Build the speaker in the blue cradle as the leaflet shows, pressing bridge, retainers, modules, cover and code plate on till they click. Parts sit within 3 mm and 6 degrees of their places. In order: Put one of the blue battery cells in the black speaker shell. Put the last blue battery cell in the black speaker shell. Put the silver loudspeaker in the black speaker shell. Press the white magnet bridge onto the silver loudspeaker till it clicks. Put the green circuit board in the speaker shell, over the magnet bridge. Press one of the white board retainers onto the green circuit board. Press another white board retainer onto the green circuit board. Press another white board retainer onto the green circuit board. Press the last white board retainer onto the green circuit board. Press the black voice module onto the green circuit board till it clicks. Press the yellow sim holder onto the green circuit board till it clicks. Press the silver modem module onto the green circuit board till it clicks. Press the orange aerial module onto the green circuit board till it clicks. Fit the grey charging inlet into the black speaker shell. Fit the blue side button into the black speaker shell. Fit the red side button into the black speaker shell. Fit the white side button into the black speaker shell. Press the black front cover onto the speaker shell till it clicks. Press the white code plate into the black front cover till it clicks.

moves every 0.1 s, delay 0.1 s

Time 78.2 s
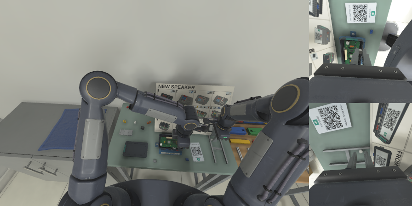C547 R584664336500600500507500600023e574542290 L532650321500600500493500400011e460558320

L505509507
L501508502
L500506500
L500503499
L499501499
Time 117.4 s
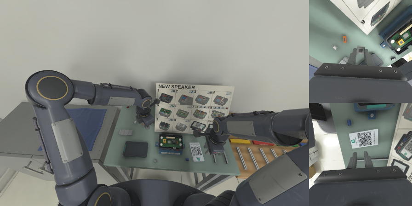C547 R566657315500600500504500600021e570533271 L490654346503600501551499414022e431552313

L542493457500535500500e520502508
L543495471500527500500e526506513
L540498486501519499500
L532500497501511499500
L523502502500504500500
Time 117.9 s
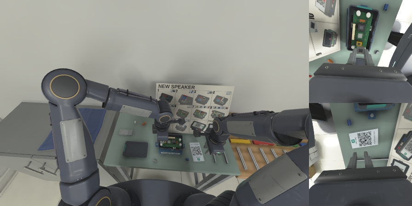C547 R566656316500600500504500600021e570533271 L511651328503600500496500400022e442554317

L513503503
L507503503
L503503501
L500503500
hold
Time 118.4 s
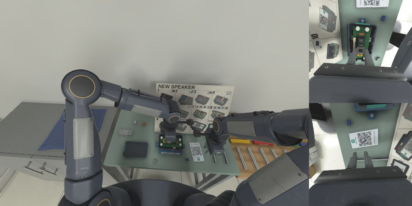C547 R566656315500600500504500600021e570533271 L519653329503600500493500400022e449557320

L499500499
hold
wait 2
L499502499
L498505499
L498507499
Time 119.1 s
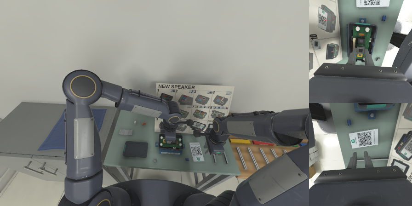C547 R566656316500600500504500600021e570533271 L519654329503600500493500400022e449557321

L499508499
L500507499
L500505499
hold
hold
